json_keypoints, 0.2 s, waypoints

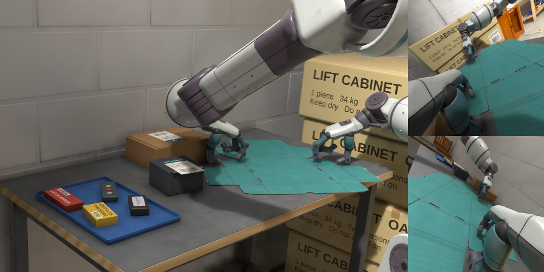R 753 -206 11, 12 16 -98, 27 95 18, 34, tips 22 21 139, 23 96 142, 9 54 93. L 794 150 10, 1 -16 -99, -9 98 -16, 33, tips 23 -22 138, 23 -96 141, 8 -55 93. Base. Camera -784 747 571, 92 -29 -27, -29 -96 6
{"right": {"points": [738.7, -225.3, 128.8, 745.7, -231.8, 6.2, 760.1, -181.1, 16.0], "thumb": [21.8, 21.2, 138.6], "index": [23.3, 96.0, 141.7], "middle": [8.5, 54.4, 93.0]}, "left": {"points": [792.0, 169.1, 128.1, 791.2, 176.1, 5.4, 795.9, 123.8, 13.9], "thumb": [22.9, -21.9, 137.9], "index": [23.0, -96.4, 141.3], "middle": [8.4, -54.5, 92.7]}, "base": [0.0, 0.0, 0.000]}

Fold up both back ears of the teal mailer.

{"right": {"points": [741.8, -223.0, 126.7, 748.4, -229.6, 3.9, 763.2, -177.3, 14.4], "thumb": [23.8, 19.2, 140.6], "index": [23.3, 96.1, 141.8], "middle": [8.5, 54.5, 93.2]}, "left": {"points": [794.0, 165.5, 124.9, 792.8, 172.5, 1.8, 797.6, 117.3, 11.5], "thumb": [22.9, -17.9, 140.9], "index": [22.5, -95.9, 141.6], "middle": [8.4, -54.5, 92.8]}, "base": [0.0, 0.1, 0.000]}
